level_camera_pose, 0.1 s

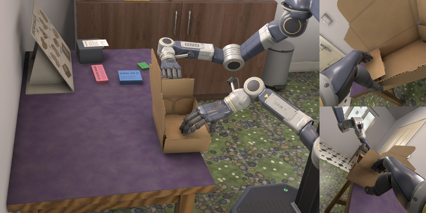R 116 792 1460, 9 76 -64, 9 -65 -76, 60, tips 15 9 124, 21 84 125, 4 84 126, -12 85 122, -28 87 109. L 181 801 1202, -31 95 0, 92 29 25, 95, tips 15 8 124, 21 -102 125, 4 -102 125, -12 -102 121, -28 -101 104. Base. Camera 876, 3 51 86, 100 -7 0
R529698615509576436509435424060t500500500i500500500m500500500r500500500l500500500 L545700550469595500592529525095t500500500i500500500m500500500r500500500l500500500 B500500500

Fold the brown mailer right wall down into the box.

R530699608507583445511444418061m501500500 L546704550476597503594523526080m500523501
